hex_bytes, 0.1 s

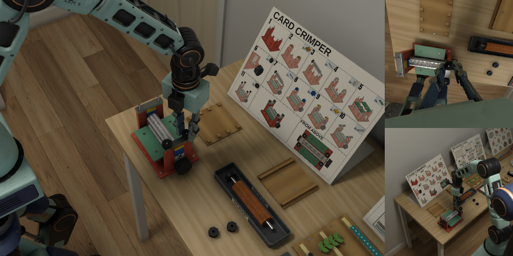R -10 960 752, 0 100 0, 83 0 -56, 24. Base. Camera 1104, 0 78 62, 100 -1 0

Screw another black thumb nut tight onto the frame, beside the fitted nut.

805803801800805ADDFFF800800800
